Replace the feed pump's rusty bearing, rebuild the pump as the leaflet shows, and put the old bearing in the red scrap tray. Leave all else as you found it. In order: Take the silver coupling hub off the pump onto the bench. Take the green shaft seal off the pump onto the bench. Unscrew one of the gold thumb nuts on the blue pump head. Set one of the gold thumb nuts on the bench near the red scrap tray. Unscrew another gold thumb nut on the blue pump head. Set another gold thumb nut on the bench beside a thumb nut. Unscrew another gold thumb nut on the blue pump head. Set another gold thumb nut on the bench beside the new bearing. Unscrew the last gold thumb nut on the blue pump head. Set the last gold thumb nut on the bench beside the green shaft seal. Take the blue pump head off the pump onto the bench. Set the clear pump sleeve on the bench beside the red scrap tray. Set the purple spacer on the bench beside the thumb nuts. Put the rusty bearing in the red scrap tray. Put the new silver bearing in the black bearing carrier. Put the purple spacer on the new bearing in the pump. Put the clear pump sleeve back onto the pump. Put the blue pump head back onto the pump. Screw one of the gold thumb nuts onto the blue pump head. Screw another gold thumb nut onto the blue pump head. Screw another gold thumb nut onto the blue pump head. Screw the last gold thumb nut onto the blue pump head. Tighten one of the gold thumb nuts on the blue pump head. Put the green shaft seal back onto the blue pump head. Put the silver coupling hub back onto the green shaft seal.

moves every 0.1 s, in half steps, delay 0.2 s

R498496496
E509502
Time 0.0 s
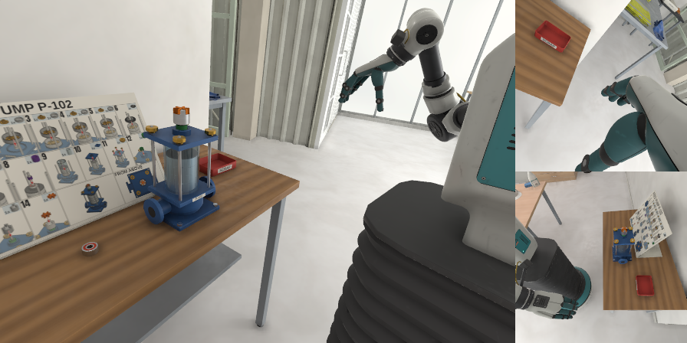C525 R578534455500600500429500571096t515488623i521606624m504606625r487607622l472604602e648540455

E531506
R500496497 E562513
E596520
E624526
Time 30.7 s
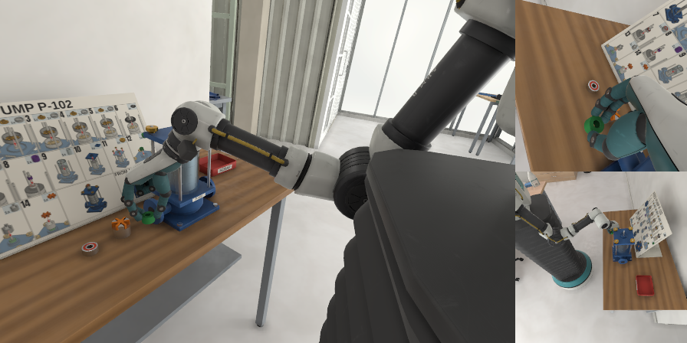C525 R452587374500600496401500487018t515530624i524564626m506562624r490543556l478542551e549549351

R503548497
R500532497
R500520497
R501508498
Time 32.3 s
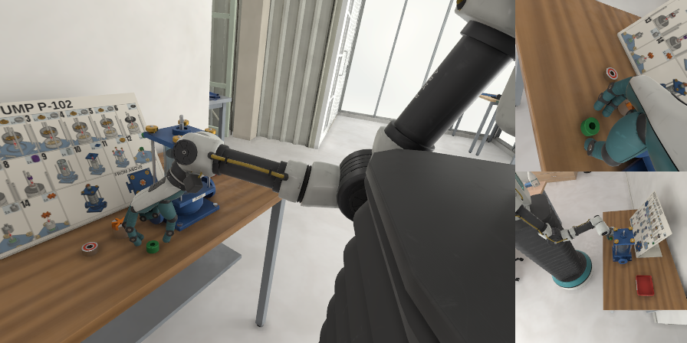C525 R454601373501600496401500483041t515519624i524576625m506574625r490542560l478540555e550549350

R529392496501534498500r500499504
R537394496501538498500l500500501
R544402500501540498500l500500501
R547410503501540498500
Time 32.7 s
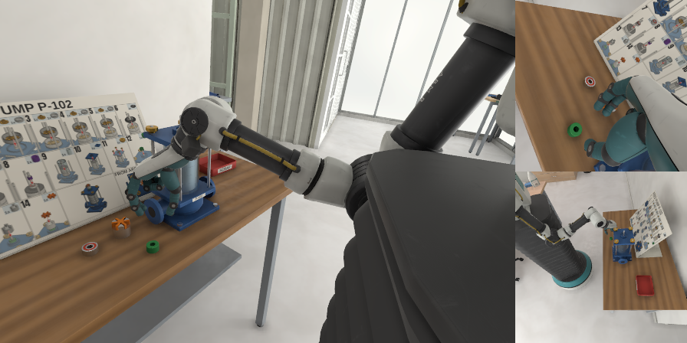C525 R457581373500600497400500501042t515518624i524575625m506575625r490540564l479538558e553551348

R550418505501540498500l500501501
R552422506501540498500r500500501
R552428512501540498500
R556432517501540498500
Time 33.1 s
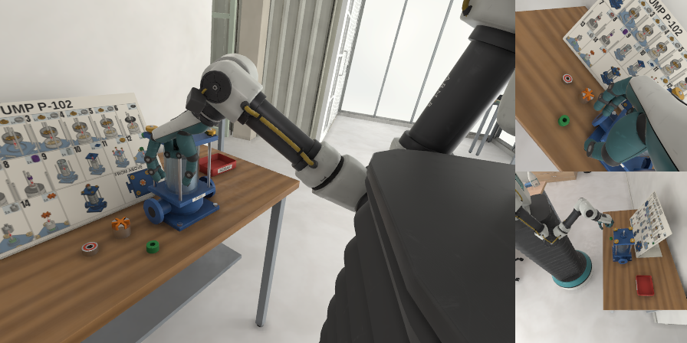C525 R467563374499600497404500529042t515518624i524575625m506575625r490540565l478538559e556552343

R557436526500540497500
R556440533500540497500
R550444546501540498500
R541452557503540497500
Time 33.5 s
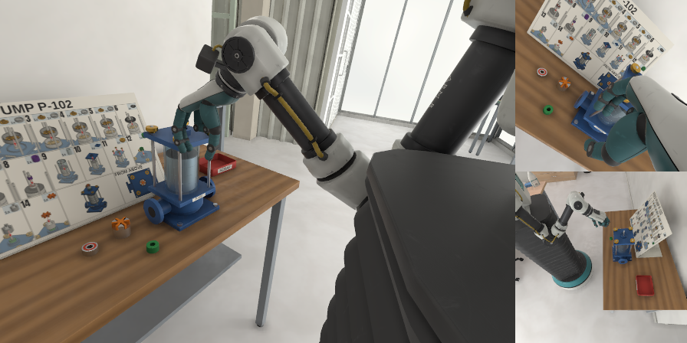C525 R476551377498600498414500551042t515518624i524575625m506575625r490540566l478539559e556552343

R527464571503538497500
R512476583501538498500
R492490592501538498500
R475500596501538498500
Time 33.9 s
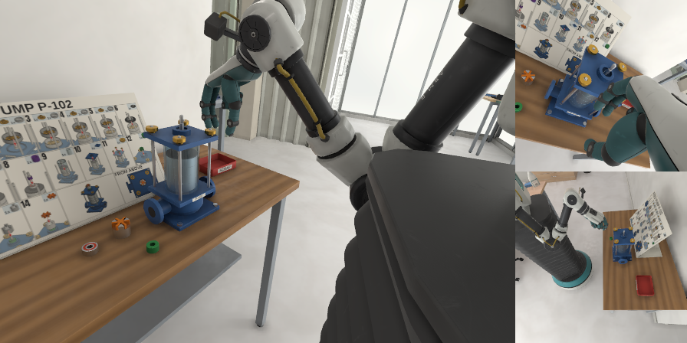C525 R487540389499600499434500575042t515518624i524575625m506575625r490540566l478539559e557549358

R463512589501532498500
R462520575501526498500
R466526555503520500500
R471530538502514501500
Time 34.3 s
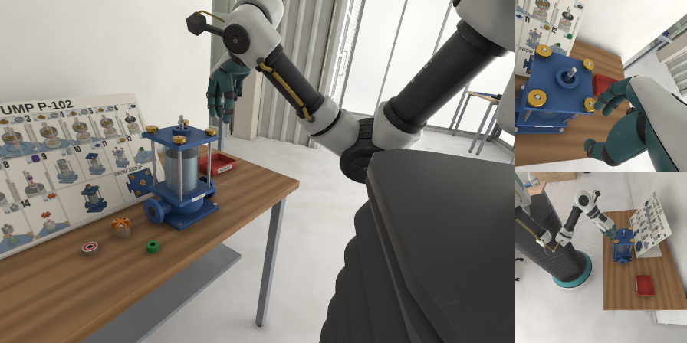C525 R483540408500600499455501589042t515518624i524575625m506575625r490540566l478539559e556542374

R482538519502508501500
R493542505
R501534496
R501522496
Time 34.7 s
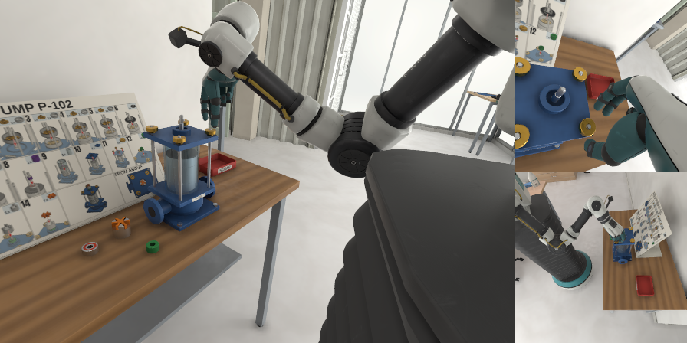C525 R477547418500600499465501594042t515518624i524575625m506575625r490540566l478539559e551540374

R501510498
hold
hold
hold
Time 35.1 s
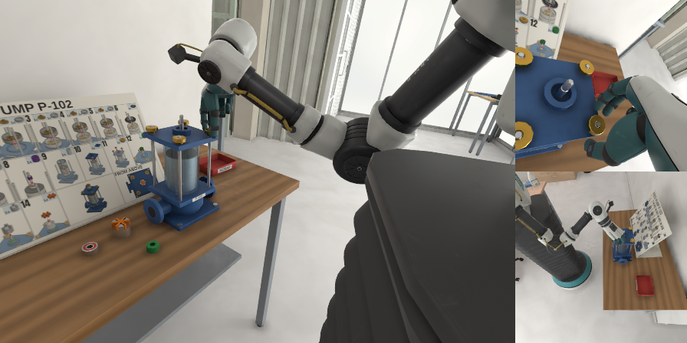C525 R477553417500600500466500594042t515518624i524575625m506575625r490540566l478539559e553542372

R497496510
R495496522
R506496531
R516498531
R511496537
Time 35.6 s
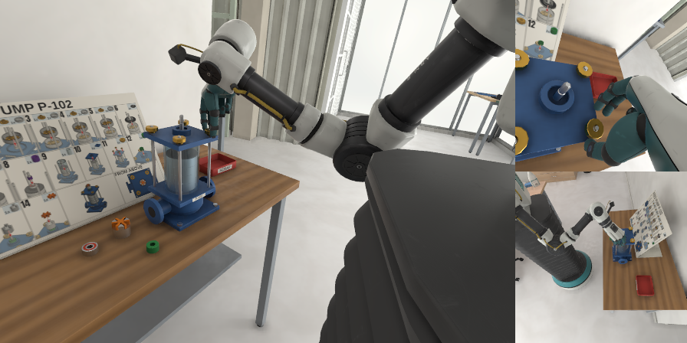C525 R476553420500600500466500594043t515517624i524575625m506575625r490540566l478539559e553541374

R494496539t499508500
R474494528t501509500
R460496511
R459496487t502503500
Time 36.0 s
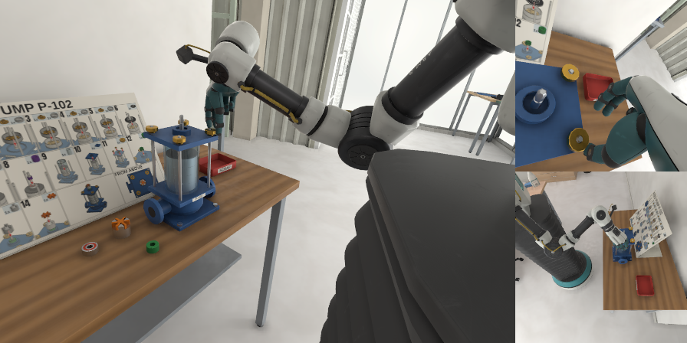C525 R478553427500600500466500594045t513516624i524575625m506575625r490540566l478539559e556538380

R470496470
R492496460t501498500
R510498459t500496500
R528498469t499492500
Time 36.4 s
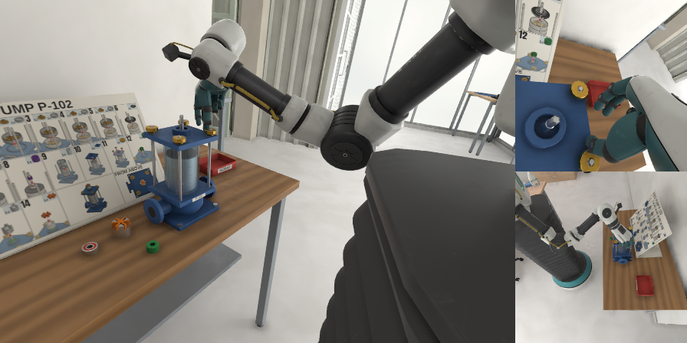C525 R471553427500600500465500594037t515524624i524575625m506575625r490540566l478539559e547538376

R542500483t496489501
R546498504t493488501
R541498523t488491501
R522498539t488499500
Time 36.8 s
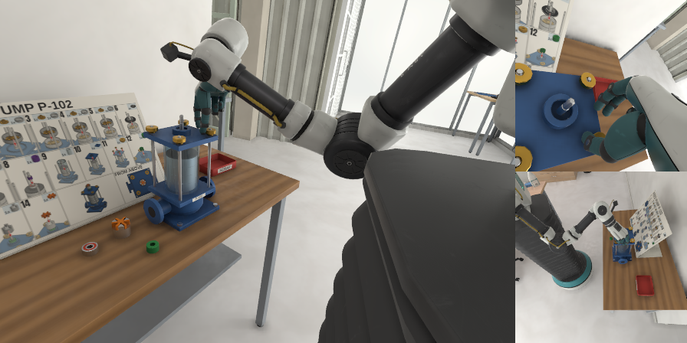C525 R473553421499600500466500594038t524522624i524575625m506575625r490540566l478539559e550541373

R498498543t492505499
R474496528t499505499
R461494509t503505500
R460496485t504503500
